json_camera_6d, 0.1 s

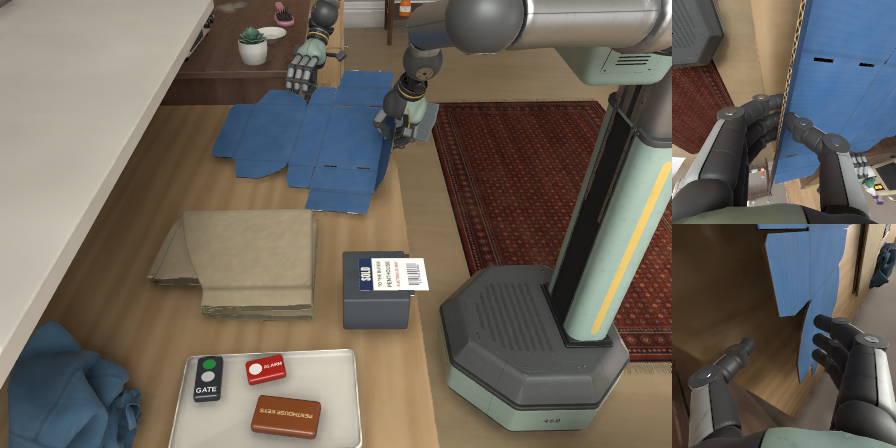R -91 -360 1464, -26 96 -9, -25 -16 -96, 68, tips 0 -45 145, 23 41 146, 0 41 147, -23 42 146. L 128 -203 1234, -17 49 86, -98 -19 -8, 0, tips 0 7 143, 23 -6 145, 0 -8 145, -23 -10 146. Base. Camera 721, -1 -77 -64
{"right": {"position": [-0.091, -0.360, 1.464], "rotation": [0.934, 0.221, -0.279, -0.248, -0.159, -0.956], "gripper": 0.068, "thumb": [0.000, -0.045, 0.145], "index": [0.023, 0.041, 0.146], "middle": [0.000, 0.041, 0.147], "ring": [-0.023, 0.042, 0.146]}, "left": {"position": [0.128, -0.203, 1.234], "rotation": [-0.124, 0.852, -0.509, -0.978, -0.192, -0.083], "gripper": 0.000, "thumb": [0.000, 0.007, 0.143], "index": [0.023, -0.006, 0.145], "middle": [0.000, -0.008, 0.145], "ring": [-0.023, -0.010, 0.146]}, "base": [0.000, 0.000, 0.000]}

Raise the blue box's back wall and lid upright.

{"right": {"position": [-0.095, -0.338, 1.447], "rotation": [0.936, 0.218, -0.275, -0.244, -0.158, -0.957], "gripper": 0.067, "thumb": [0.000, -0.043, 0.145], "index": [0.023, 0.042, 0.147], "middle": [0.000, 0.041, 0.147], "ring": [-0.023, 0.041, 0.146]}, "left": {"position": [0.129, -0.204, 1.233], "rotation": [-0.123, 0.860, -0.495, -0.979, -0.188, -0.082], "gripper": 0.000, "thumb": [0.000, -0.007, 0.135], "index": [0.023, 0.000, 0.142], "middle": [0.000, 0.000, 0.142], "ring": [-0.023, 0.001, 0.141]}, "base": [0.000, 0.000, 0.000]}
